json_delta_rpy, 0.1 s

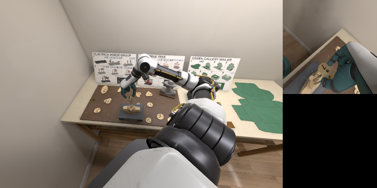R 354 -263 242, -15 9 -98, 54 84 -1, 19, tips 14 22 124, 15 67 125, 7 45 63, -10 43 56, -22 42 51. Base. Head -45 50. Camera 45 -60 694, 45 -45 -77, -71 -71 0

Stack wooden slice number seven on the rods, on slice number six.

{"arm": {"position": {"x": -0.4, "y": -0.1, "z": -5.7}, "rotation": {"roll": 1.8, "pitch": 3.2, "yaw": 0.1}, "grip": 0.05, "thumb": {"thumb_x": 0.0, "thumb_y": -1.0, "thumb_z": 0.0}, "index": {"index_x": 0.0, "index_y": 2.0, "index_z": 0.0}}}
